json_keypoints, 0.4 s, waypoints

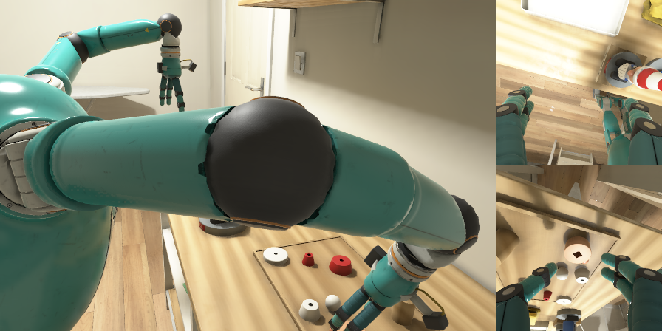R 443 -429 67, -6 38 -92, -99 -16 -1, 62, tips 0 -40 146, 12 39 147, -12 39 147. L 432 376 262, 0 0 -100, 0 -100 0, 126, tips 0 75 145, 12 -74 147, -12 -74 147. Base. Camera 43 -727 499, 49 80 -35, 86 -51 3
{"right": {"points": [449.3, -475.1, 177.2, 483.1, -422.6, 66.8, 402.0, -435.7, 66.3], "thumb": [0.0, -40.2, 145.7], "index": [11.5, 39.1, 146.6], "middle": [-11.5, 39.2, 146.7]}, "left": {"points": [431.8, 375.6, 382.1, 432.5, 302.6, 262.1, 432.1, 448.7, 262.1], "thumb": [0.0, 75.1, 145.4], "index": [11.5, -74.1, 146.5], "middle": [-11.5, -74.1, 146.5]}, "base": [0.0, 0.0, 0.000]}

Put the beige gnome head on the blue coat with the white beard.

{"right": {"points": [449.5, -473.6, 171.3, 483.3, -421.6, 60.8, 402.7, -434.5, 60.2], "thumb": [0.0, -39.8, 145.6], "index": [11.5, 38.6, 146.6], "middle": [-11.5, 38.7, 146.7]}, "left": {"points": [431.7, 375.7, 382.1, 432.3, 302.7, 262.1, 432.0, 448.8, 262.1]}}
